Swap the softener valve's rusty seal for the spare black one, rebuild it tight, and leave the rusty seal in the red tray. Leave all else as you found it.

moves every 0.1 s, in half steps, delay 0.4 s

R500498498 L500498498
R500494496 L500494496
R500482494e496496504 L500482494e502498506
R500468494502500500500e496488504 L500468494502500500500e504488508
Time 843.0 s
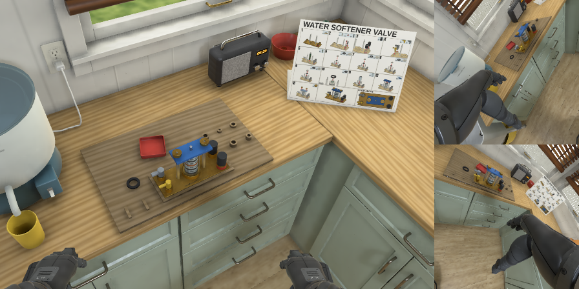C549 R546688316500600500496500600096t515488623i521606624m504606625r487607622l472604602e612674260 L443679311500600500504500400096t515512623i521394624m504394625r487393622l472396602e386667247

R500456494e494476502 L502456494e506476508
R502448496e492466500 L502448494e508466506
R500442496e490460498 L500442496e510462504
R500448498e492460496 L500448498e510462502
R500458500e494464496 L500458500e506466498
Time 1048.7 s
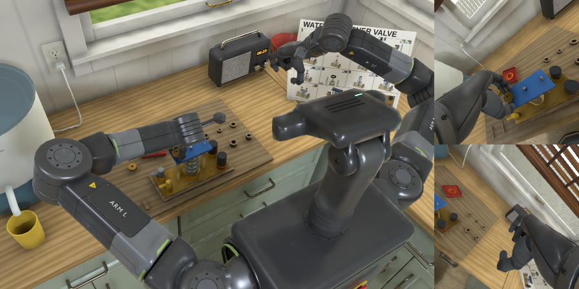C549 R558673466500600500433500574031t516515607i516578608m506544574r490540566l479539560e645653428 L481711424501600500569499428032t515477624i523430625m506429625r491460562l478460556e441640355

L500500496498384500500t500496500i500505500m500504500e572502552
L500498496498386502500t500496500i500504500m500504500e569492542
L500496496498384502500t500501500i500501500m500504500e561498534
L500496498500400500500t501493498i499504498m500502499l500500499e543508525
L500498498500478500500t502484495i499509497m500506497r499500497l500500498
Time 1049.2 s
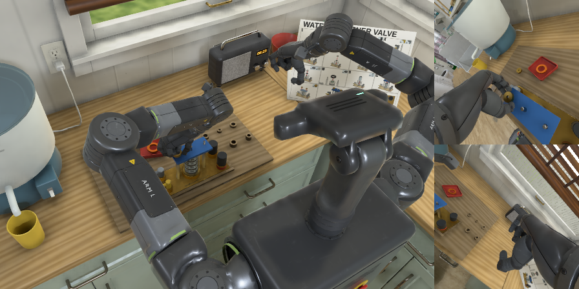C549 R558673466500600500433500574031t516515607i516578608m506544574r490540566l479539560e645652428 L482711424501600500597499524024t515473624i524434626m506433625r491460566l479461559e459641372

L500498496500562500500t503476492i498513496m500510496l501500497
L500496496500608500500t503478493m500510496
L500496496500616500500i498513496m500510496r500500497l501499497
L498496498500614498500
L498496498500614498500r500500497l500500498
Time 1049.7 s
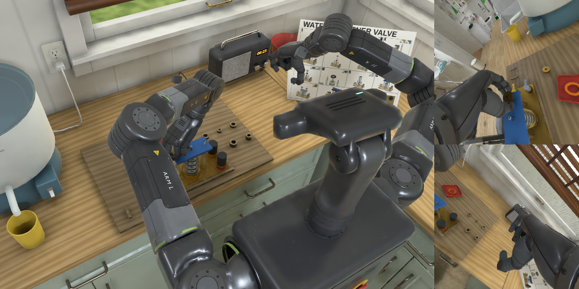C549 R558673466500600500433500574031t516515607i516578608m506544574r490540566l479539560e645652428 L482711424500600500579500561020t515470624i524435625m506435625r490460563l479461558e466639375

L498498498502614500500t501478492r500499497l500500498
L500498498502616500500
L500496498500614500500r500499497l500499498
L500496498500614498500
L500498498502612498500
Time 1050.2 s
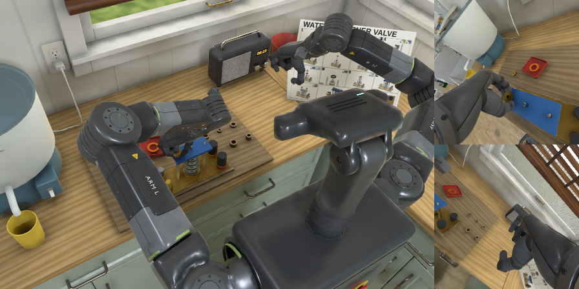C549 R558673465500600500433500574031t516515607i516578608m506544574r490540566l479539560e645652428 L482711424500600499592500462019t516470624i524436625m506436624r490460560l479461554e453631364

L500498498502606498500t502481494i498510497m500508497r500499499l500499499e450506432
L500498498500590500500t501492498i499504499m500503499e474490453
L500498498500572500500t500501500i500499500m500499500r500500501l500500501
L502498498500562498500i500499500r500501501l500501501
L500498498502554498500t499501500i500498500m500498500
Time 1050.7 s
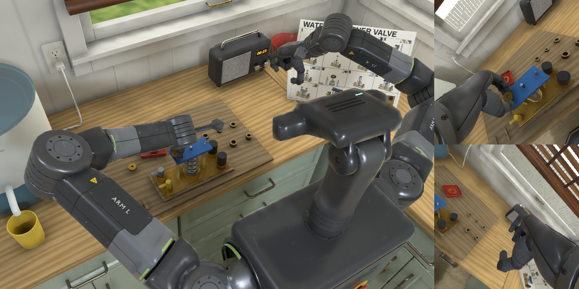C549 R557673465500600500433500574031t516515607i516578608m506544574r490540566l479539560e645652428 L481711424500600499517499401019t515470624i524436625m506436624r490459557l478460552e436632345

L498498496502516500500t500501500i500498500m500498500
L498498496500472500500t499504500i500495500m500495500e500504504
L502498498500446500500t500505500r500500502l501501503
L502498498500436500500t500504500l501501504
L502496498500422502500r500501506l501500503
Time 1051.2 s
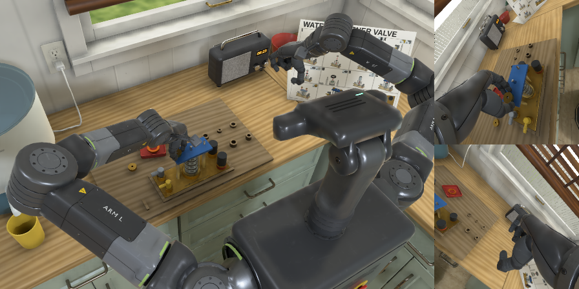C549 R558673466500600500433500574031t516515607i516578608m506544574r490540566l479539560e645653428 L481711424500600499473499404025t515473624i524433625m506433625r490459558l478460553e434632340

L500496498500406502500l500500502
L500498498502396502500r500500504l500500502e554488568
L500498498500390502500r500500502
L500498498500386502500r500500502l500500502
L502500498500384500500
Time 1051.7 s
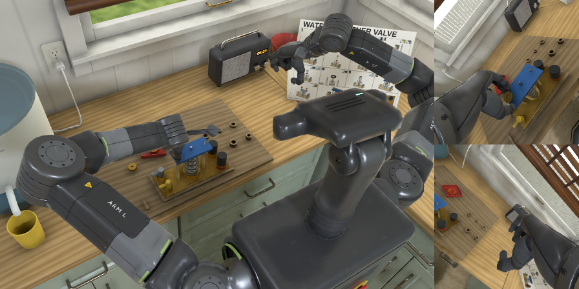C549 R558673466500600500433500574031t516515607i516578608m506544574r490540566l479539560e645652428 L482711424500600499533499406033t515477624i524429625m506429625r490460563l479461556e438631348

L500500498500384500500l501500502e572516568
L500498496498382500500
L500498496498384500500
L500498496498384500500t500498500i500502500m500501500
L500498496498384500500t500495500i500505500m500504500
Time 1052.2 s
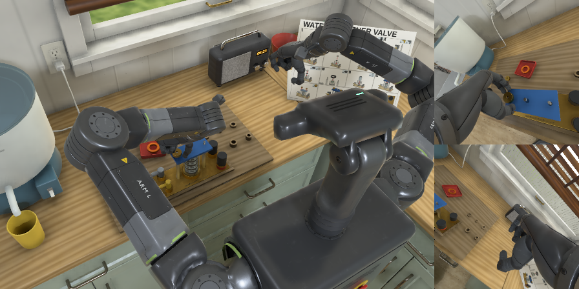C549 R558673466500600500433500574031t516515607i516578608m506544574r490540566l479539560e645652428 L482711424501600501598500478033t515478624i524429625m506429625r490460566l478461559e455632366

L500498496498388500500i500505500
L500500496500422500500t500496500i500505500m500504500
L500500496500466500500t500496500i500505500m500504500
L500498496t500496500i500501500m500504500
Lt500501500m500504500
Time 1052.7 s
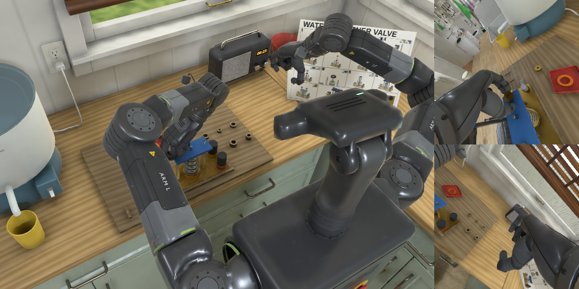C549 R558673466500600500433500574031t516515607i516578608m506544574r490540566l479539560e645652428 L482711424500600500562500578025t515473624i524434626m506432625r490460566l479461560e466642376

L500498498500504500500t500493498i499505498m500502499l500500499
L500498498502540500500t501485495i498510497m500505497r500500497l500500497
L500498498502584498500t501483495i498510497m500506497
L500496496502610498500t501483495i498511497m500507497r500500497e475454475
L500496496502614500500t501482494i498512496m500508497r500500497l501500497
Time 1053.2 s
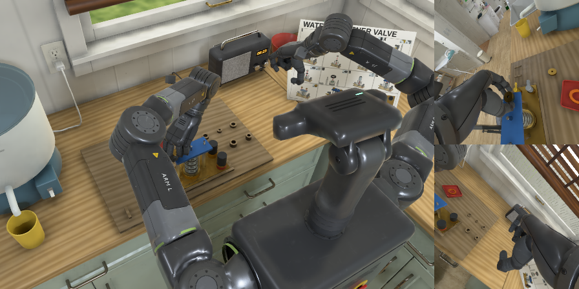C549 R558673466500600500433500574031t516515607i516578608m506544574r490540566l479539560e645652428 L482711424500600499557500582022t515472624i524435626m506435625r490460566l479461560e467643377

L500496498502616500500t501480493i498513496m500509497r500500497
L500496498500614500500t502479493i498514496r500500497
L500496498500614500500r500500497l500500498
L500496498502616500500l500500498
L500498498502616500500e432488428
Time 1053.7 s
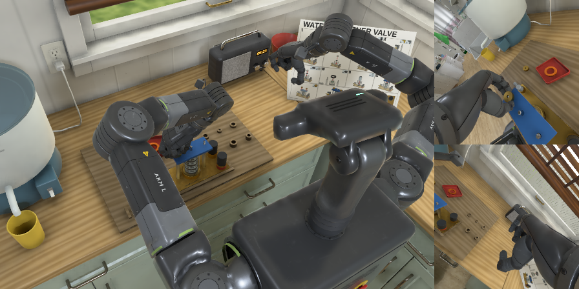C549 R558673466500600500433500574031t516515607i516578608m506544574r490540566l479539560e645652428 L482711424501600500600499506019t515470624i523435625m506435624r491460561l479461555e459634370

L500498498502614500500i499512496m500509496r499499498l500499498
L500498498500612500500
L500498498500608500500t502482494i499510497m500507497
L500498498502596498500t501491498i499505499m500503499e468496447
L500498496502578498500t500501500i499500500m500500501r501501501l500501501
